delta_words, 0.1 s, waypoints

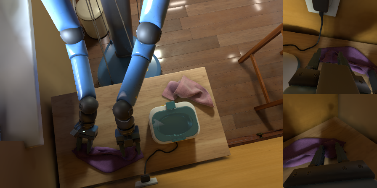R -268 947 -34, -20 56 -81, -97 0 24, 37. L -48 892 -46, 11 70 -71, -99 -1 -16, 55. Base. Camera 1151, 0 97 23, 100 0 0

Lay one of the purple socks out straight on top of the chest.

R right 0 tipaway 0 close 7 L right 0 tipaway 0 B500500500
